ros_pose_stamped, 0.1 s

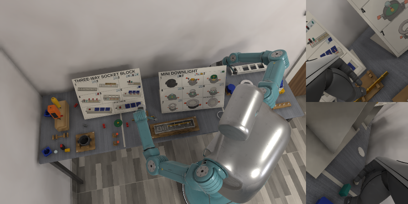R 439 -520 50, 14 -19 -97, 79 61 0, 25, tips 15 19 124, 15 75 126, 6 44 74. L 602 63 72, 0 0 -100, -73 68 0, 0, tips 15 -36 125, 16 -58 126, 6 -44 74. Base. Camera 56 536 1498, 34 -36 -87, -77 -63 -4
right_pose: {position: {x: 0.4388, y: -0.5196, z: 0.0501}, orientation: {x: 0.438, y: 0.891, z: -0.054, w: 0.108}}
right_gripper: {position: 0.0254}
right_thumb: {thumb_x: 0.0152, thumb_y: 0.0188, thumb_z: 0.1242}
right_index: {index_x: 0.0153, index_y: 0.0748, index_z: 0.1256}
right_middle: {middle_x: 0.0062, middle_y: 0.0436, middle_z: 0.0743}
left_pose: {position: {x: 0.6020, y: 0.0625, z: 0.0725}, orientation: {x: -0.401, y: 0.916, z: 0.001, w: 0.000}}
left_gripper: {position: 0.0000}
left_thumb: {thumb_x: 0.0151, thumb_y: -0.0357, thumb_z: 0.1245}
left_index: {index_x: 0.0158, index_y: -0.0577, index_z: 0.1257}
left_middle: {middle_x: 0.0064, middle_y: -0.0435, middle_z: 0.0741}
base: {forward: 0.0000, left: 0.0000, turn_left: 0.000}

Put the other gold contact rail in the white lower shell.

right_pose: {position: {x: 0.4443, y: -0.5217, z: 0.0331}, orientation: {x: 0.438, y: 0.891, z: -0.054, w: 0.109}}
right_gripper: {position: 0.0256}
right_thumb: {thumb_x: 0.0147, thumb_y: 0.0187, thumb_z: 0.1250}
right_index: {index_x: 0.0150, index_y: 0.0751, index_z: 0.1257}
right_middle: {middle_x: 0.0062, middle_y: 0.0437, middle_z: 0.0743}
left_pose: {position: {x: 0.6017, y: 0.0626, z: 0.0728}, orientation: {x: -0.401, y: 0.916, z: 0.001, w: 0.000}}
left_thumb: {thumb_x: 0.0150, thumb_y: -0.0356, thumb_z: 0.1245}
left_index: {index_x: 0.0158, index_y: -0.0574, index_z: 0.1256}
left_middle: {middle_x: 0.0064, middle_y: -0.0439, middle_z: 0.0737}
base: {forward: 0.0001, left: 0.0000, turn_left: 0.000}
